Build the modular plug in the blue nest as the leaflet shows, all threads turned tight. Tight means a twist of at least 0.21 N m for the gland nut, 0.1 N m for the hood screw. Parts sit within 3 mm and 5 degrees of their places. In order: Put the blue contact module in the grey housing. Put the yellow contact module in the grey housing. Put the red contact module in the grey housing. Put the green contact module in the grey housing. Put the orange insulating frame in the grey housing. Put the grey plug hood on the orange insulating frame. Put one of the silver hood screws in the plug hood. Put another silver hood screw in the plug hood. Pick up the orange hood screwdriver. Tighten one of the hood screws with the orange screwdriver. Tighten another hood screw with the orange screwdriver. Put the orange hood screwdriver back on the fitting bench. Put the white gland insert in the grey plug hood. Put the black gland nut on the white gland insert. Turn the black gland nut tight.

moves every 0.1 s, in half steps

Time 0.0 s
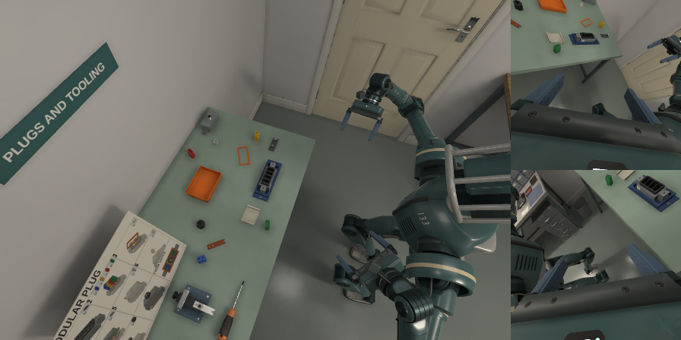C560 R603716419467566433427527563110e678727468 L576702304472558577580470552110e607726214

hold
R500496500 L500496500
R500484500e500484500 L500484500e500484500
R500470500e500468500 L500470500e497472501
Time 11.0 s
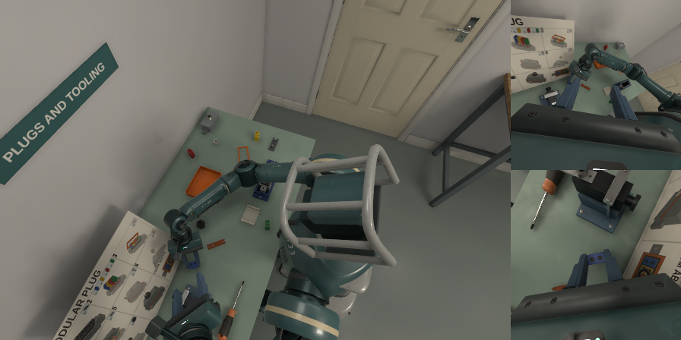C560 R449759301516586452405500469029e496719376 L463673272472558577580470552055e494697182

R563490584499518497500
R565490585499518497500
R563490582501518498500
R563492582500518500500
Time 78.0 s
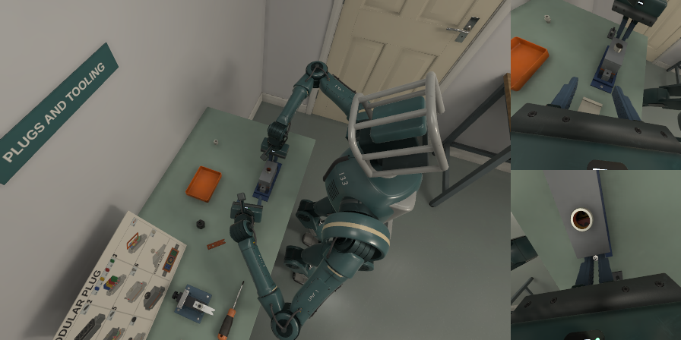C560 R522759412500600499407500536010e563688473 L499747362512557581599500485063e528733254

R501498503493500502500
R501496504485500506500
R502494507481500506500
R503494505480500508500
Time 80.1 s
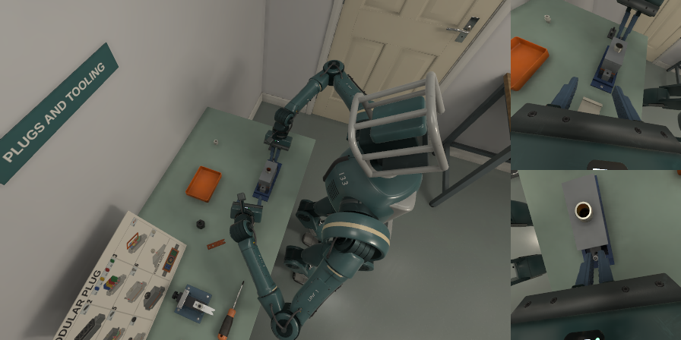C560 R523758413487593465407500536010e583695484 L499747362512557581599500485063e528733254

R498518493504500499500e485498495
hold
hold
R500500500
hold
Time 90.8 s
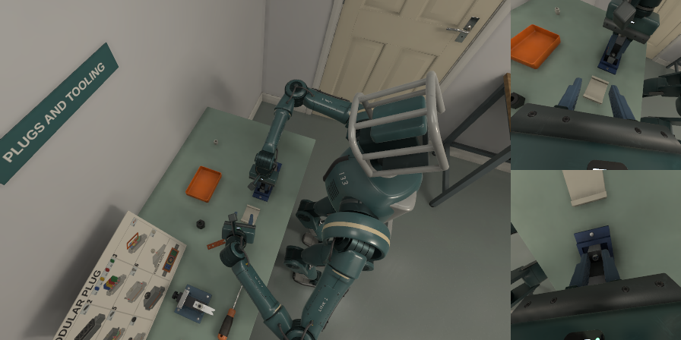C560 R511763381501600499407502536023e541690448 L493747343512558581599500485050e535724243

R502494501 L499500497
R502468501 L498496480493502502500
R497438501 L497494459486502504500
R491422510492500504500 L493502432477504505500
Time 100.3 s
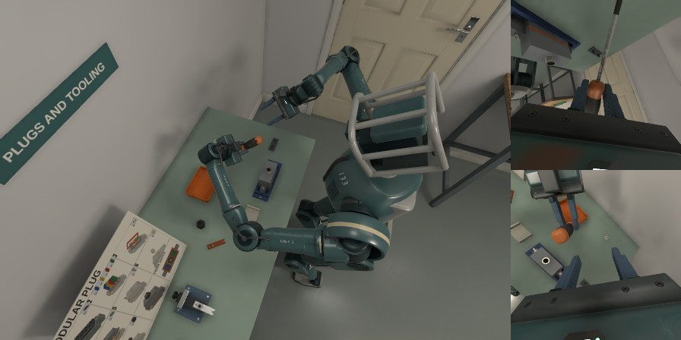C560 R511700427430571498453456576056e593679486 L493727411553561559460457581026e499711315

L500482597512490489500
L501486574509492490500
L500492544506496494500
L498496518
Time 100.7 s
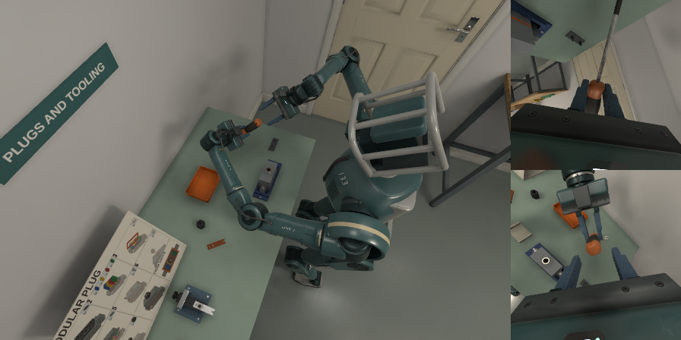C560 R511700427430571498453456576056e593679486 L493724428554553565453455576026e502709329

hold
hold
L499500497500498500500
hold
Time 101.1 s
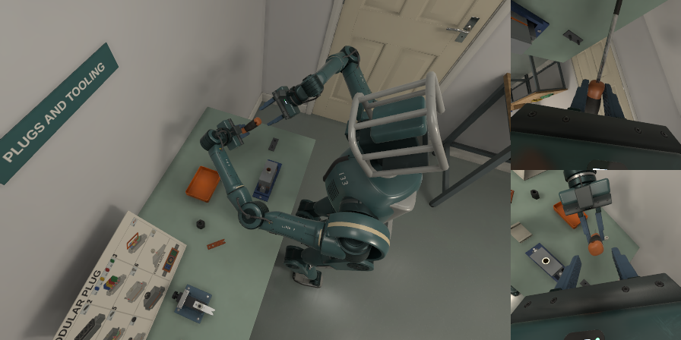C560 R511700427430571498453456576056e594679486 L493724428554553566452455575026e502709329

R496504501
R479522499
R461540498
R448552498e466512493
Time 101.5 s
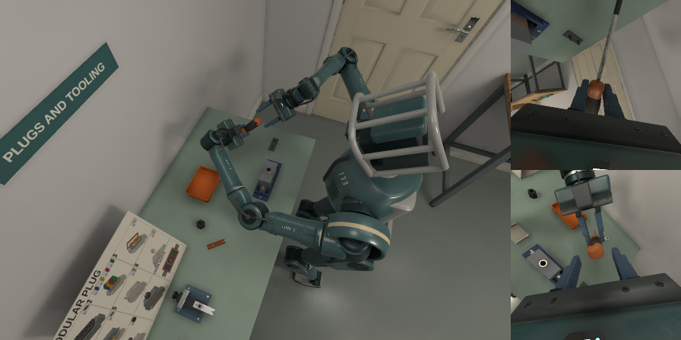C560 R506704427430571498453456576056e591681485 L493724428553553566452455575026e502709328

R446554497
R454548498
R465538499
R482520498
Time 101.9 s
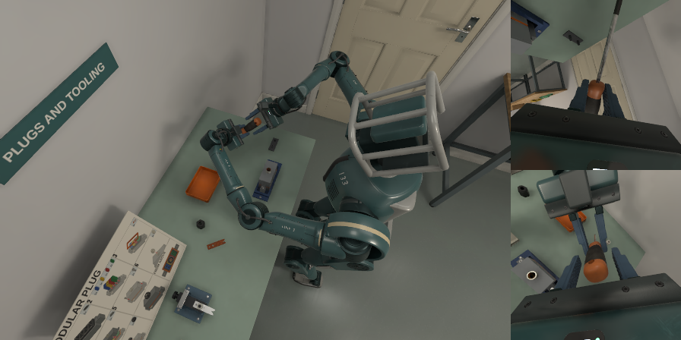C560 R496715427430571498453456576056e584684484 L493724428553553566452455575026e502709328

hold
R500500500
hold
R500500500500500500460
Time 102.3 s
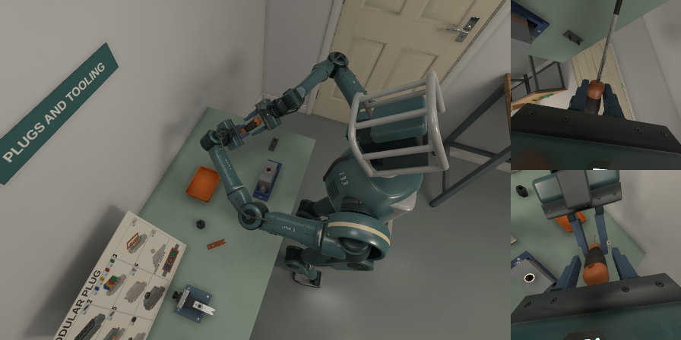C560 R495716427430571498453456576056e583684484 L493724428553553566452455575026e502709328

R500500500500500500460
R500500500500500500460
R500500500500500500460
R502500501500500500465
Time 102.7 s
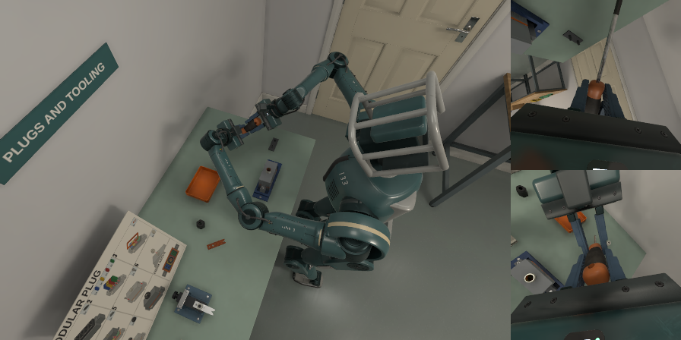C560 R495716427430571498453456576034e583685484 L493724428553553566452455575026e502709328

hold
hold
R500500500
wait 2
L500500500500500500524
hold
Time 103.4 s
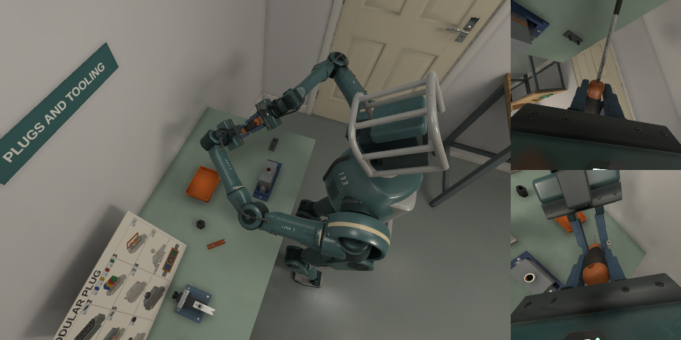C560 R496716427430571498453456576033e583685484 L493724428553553566452455575031e502709329

hold
hold
hold
hold
L497496497
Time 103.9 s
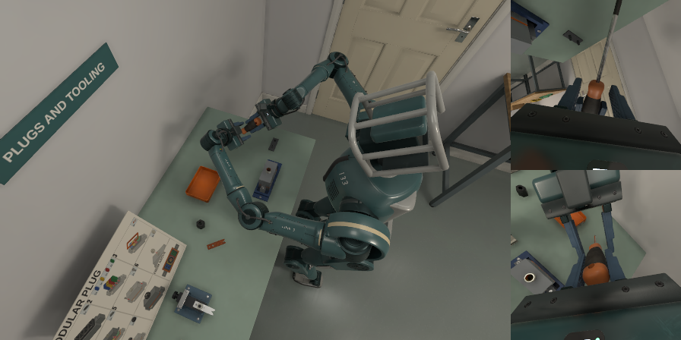C560 R496716427430571498453456576033e583685484 L493724428553553566452455575050e502709329

L489486484
L478476472
L475474468
L478480472501502503500
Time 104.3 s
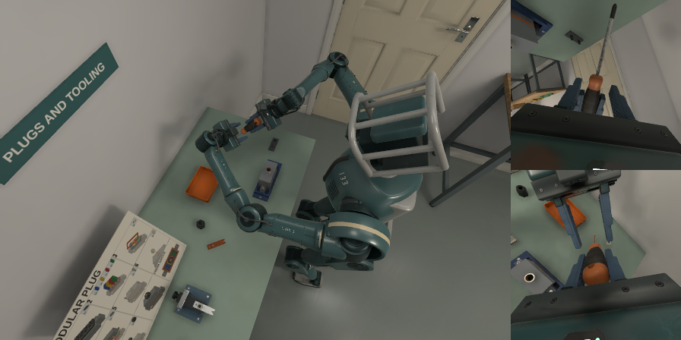C560 R496716427430571498453456576033e583685484 L489720423553553566452455575050e500707326

L486490472501504511500
L489500471498506518500
L487512462498508527500
L485522455499508534500
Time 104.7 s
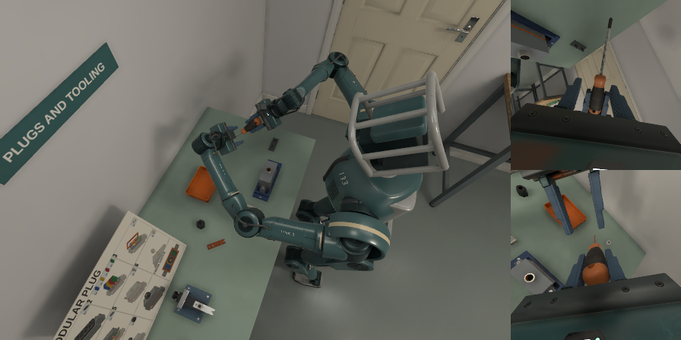C560 R496716427430571498453456576033e583685484 L486720417549560563461450577050e498705320

L484526453499510535500
R501496498501498498500 L482524452499510535500
R508486494503494492500 L482522454499510535500
R516478490504490487500 L482524452497510535500
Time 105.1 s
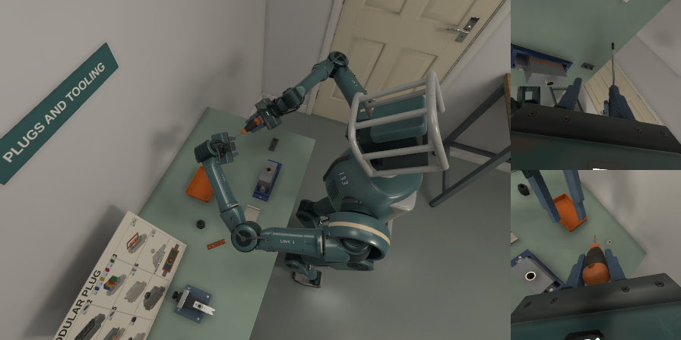C560 R496715426432573497450456575033e583684483 L482725406535572560482442579050e497706309

R526484485509484480500 L482524452497510535500
R535496482511480474500 L482524454499510535500
R539504479509478472500 L482522454499510535500
R539504479510478470500 L482522452499510535500
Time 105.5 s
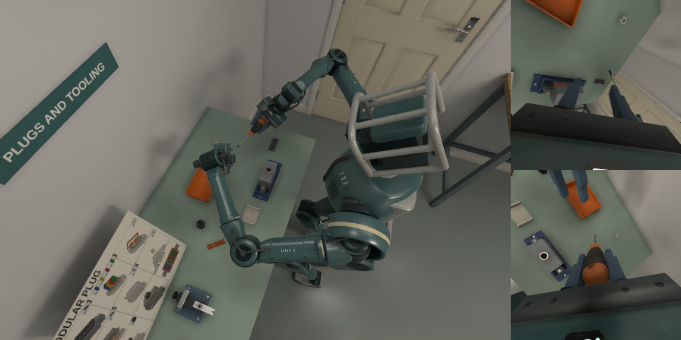C560 R503713422446584493433463564033e580680482 L478730396519580558504441581050e497707298

R538504481510478470500 L482522454499510535500
R538504481512478470500 L480522453497510535500
R540502482512478470500 L480520453497510535500
R540502482510478470500e475476481 L482520454499510535500
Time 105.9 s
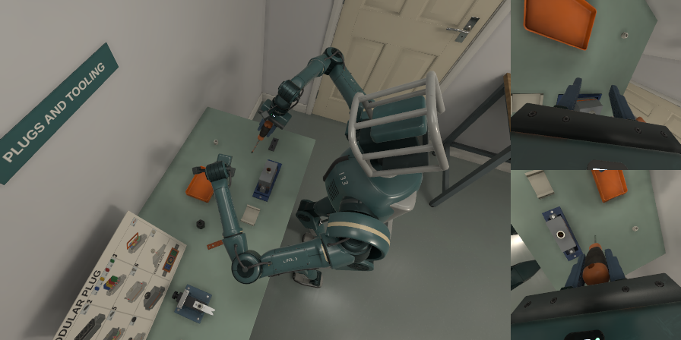C560 R512714418468594493416475548033e575676479 L474734386501583556525446580050e498708287

R540502482510480470500e473480480 L482520454499510534500
R539502483510478470500e471486480 L480520453499510534500
R537504483509478472500 L480520453499510535500
R534512486509480473500 L481518456499510535500
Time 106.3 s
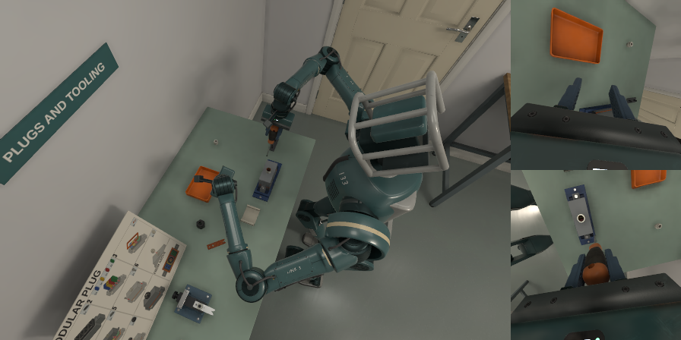C560 R520714414491599496406492532033e569673475 L469739376484581556544455578050e502709275

R522530490508488484500 L481516456499510535500
R509542497 L482518454499510535500
R503530499 L482518454499510535500
L481516456499510535500
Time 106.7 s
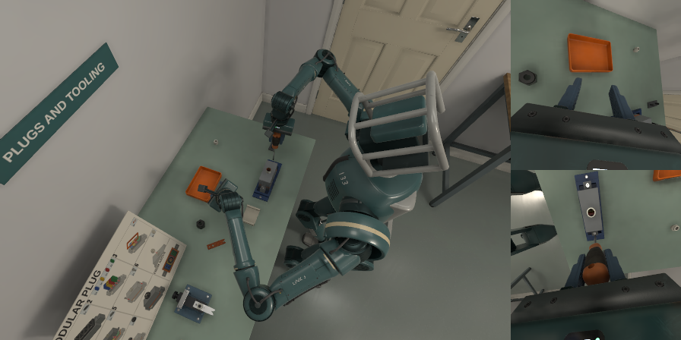C560 R523721412498600499404498527033e566675474 L465742366467575558560470574050e508711264

L481516456499510535500
L482516454499508535500
L482516454499508535500
L482514458498510533500
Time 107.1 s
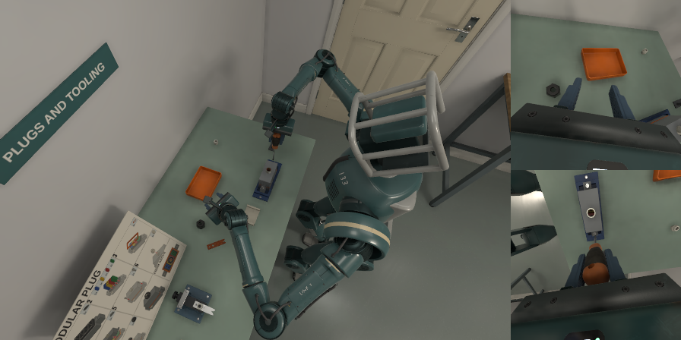C560 R523721412498600499404498527033e567675474 L461746356452564560571488569050e515711253

L486512466498508527500
L491508476500506519500
L496504488501502511500
hold
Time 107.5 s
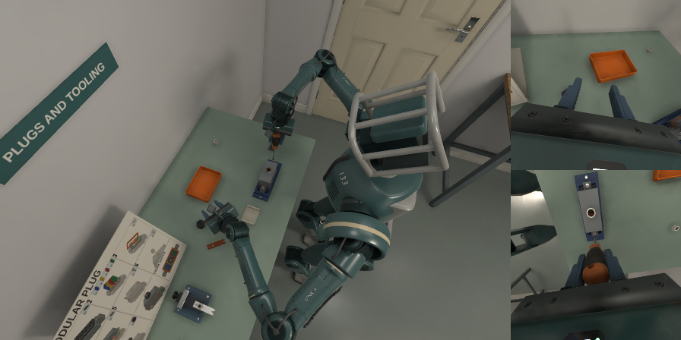C560 R523721412498600499404498527033e567675474 L459748351446557562575500566050e520711249

hold
R500502500
R500510500498496499500
R500518500498492499500
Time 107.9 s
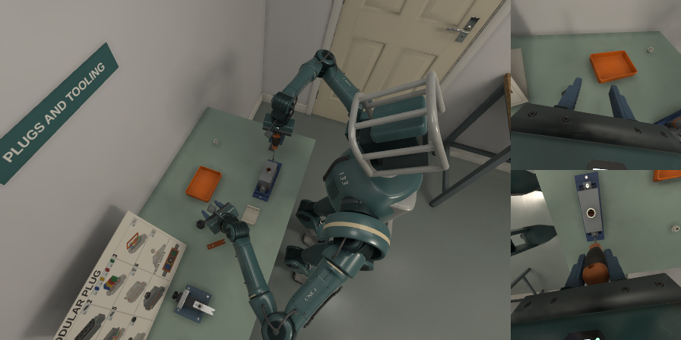C560 R523722412498600499403499526033e567676474 L459747351446557562575500566050e520711249

R500520500500492500500 L500500500
R500518500500494500500
R501518498
R500516500
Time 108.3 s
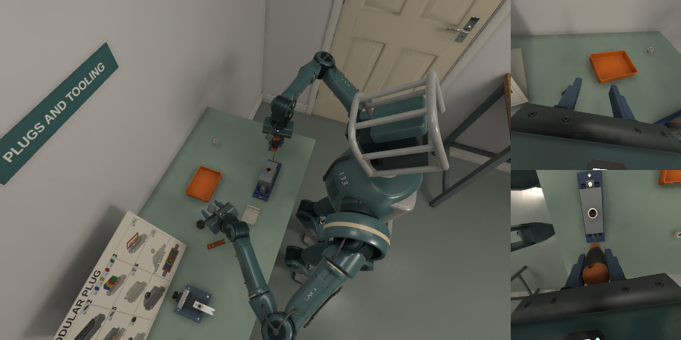C560 R523726412498600498402499522033e566678474 L459747351446557562575500566050e520711249

hold
hold
hold
R499506502500544500500
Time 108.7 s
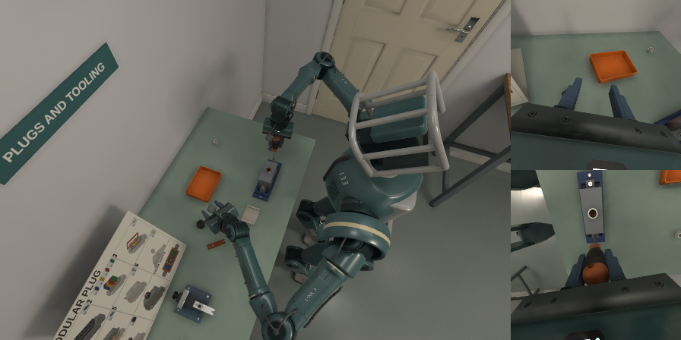C560 R523726412498600498403499525033e566678474 L459747351446557562575500566050e520711249

R499506502500588500500e499488496
R499506502501608498500
R502506501501610498500
R502506501501608498500
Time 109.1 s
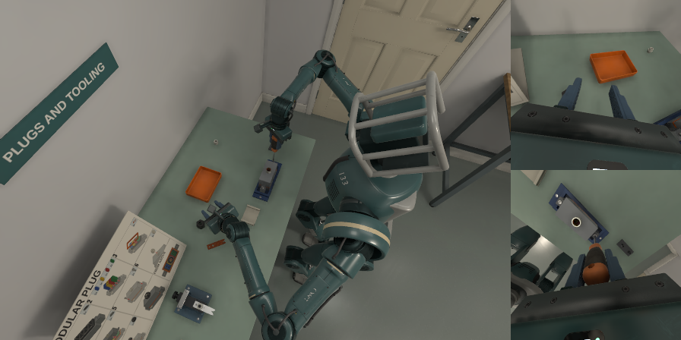C560 R523726412499600500449500586033e566676474 L459747351446557562575500566050e520711249

R502506501501608498500e501486498
R502506501499610497500
R502506501499610497500
R503506499499608497500
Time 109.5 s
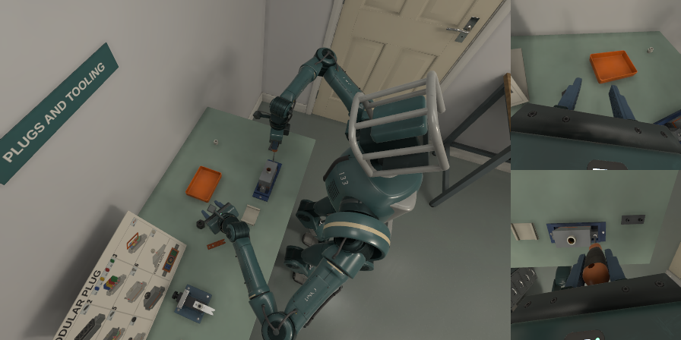C560 R523726413500600500525500597033e567673473 L459747351446557562575500566050e520711249

R503506499499608497500e504486499
R503506499498610499500
R503506499498610499500
R501506498498608499500
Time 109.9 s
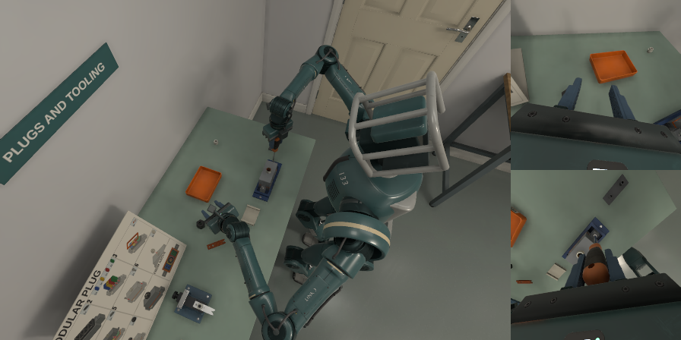C560 R523726413501600500587499549033e567670473 L459747351446557562575500566050e520711249

R501506498499608497500e503484497
R501506498498610499500
R501506498498602499500
R501506498498564499500
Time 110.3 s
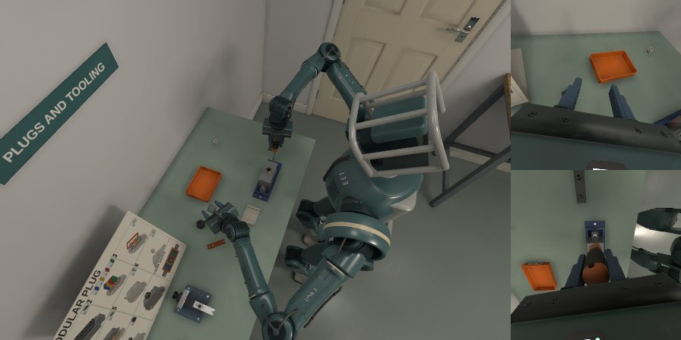C560 R523726413502600499598498478033e568667472 L459747351446557562575500566050e520711249

R499506497498526499500
hold
hold
R500498500
R500490500497492501500
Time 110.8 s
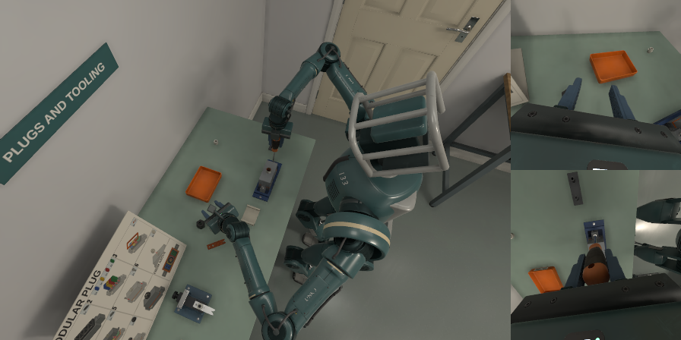C560 R523726412502600499596498473033e568666472 L459747351446557562575500566050e520711249

R501490498497456501500
R501494498500418500500
R500498500500398500500
R497498501500394500500e496510501
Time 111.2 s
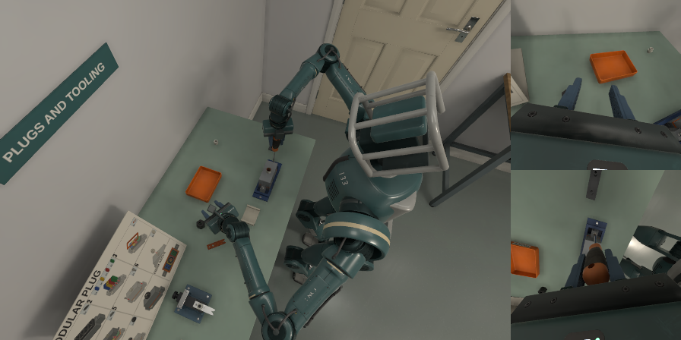C560 R523725412502600498597499524033e568669473 L459747351446557562575500566050e520711249

R499500502500396500500
R498500499499396502500
R500500500499394502500
R500500500502394501500
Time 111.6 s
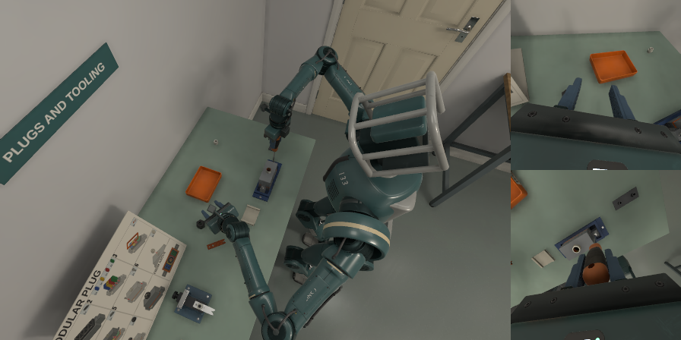C560 R523725413501600499553500585033e567672473 L459747351446557562575500566050e520711249

R500500500502394501500e497508501
R499500497500394500500
R501500498500394500500
R500500500500394500500
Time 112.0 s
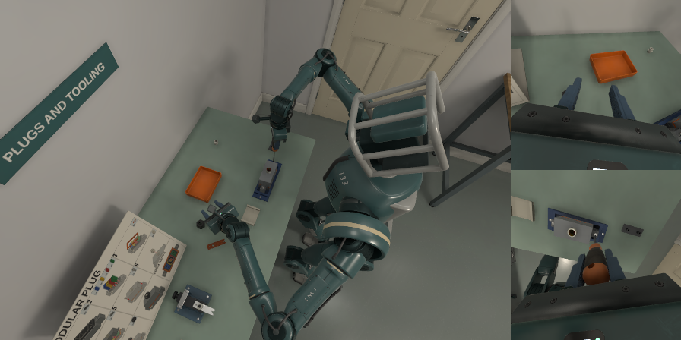C560 R523725412500600500477500597033e566674473 L459747351446557562575500566050e520711249

R500500500500394500500
R500500500500394500500e501508503
R500500500500394500500
R500498500500394500500
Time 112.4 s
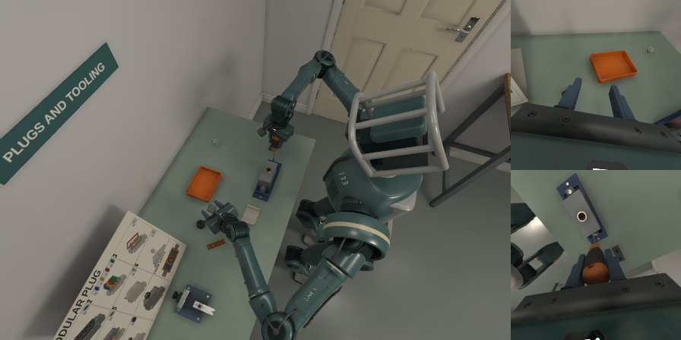C560 R523725412499600499415499552033e566677474 L459748351446557562575500566050e520711249

R500498500500394500500
R501500498500394500500
R499500497500394500500
R500500500500394500500e501506503
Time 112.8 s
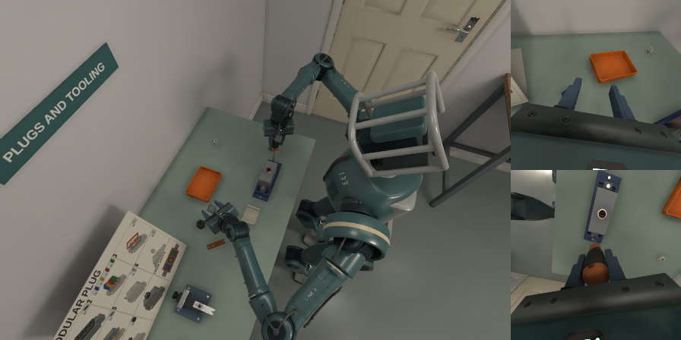C560 R523725412499600498403498477033e566680474 L459747351446557562575500566050e520711249

R500500500500396500500
R500500500500396500500
R501500498500394500500
R501500498500400500500
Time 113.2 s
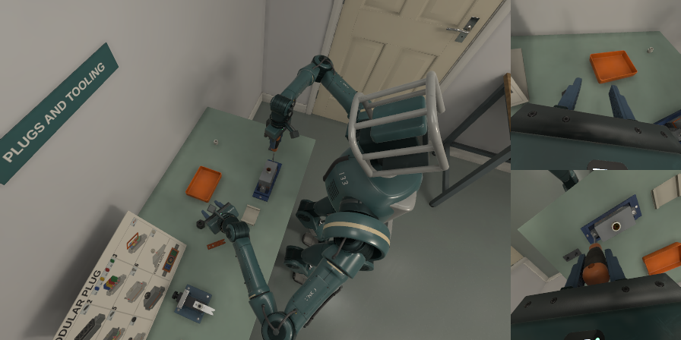C560 R523725412500600497447497415033e566682474 L459747351446557562575500566050e520711249

R500504500500438500500
R500506500500476500500
R500510500
R500510500500508500500
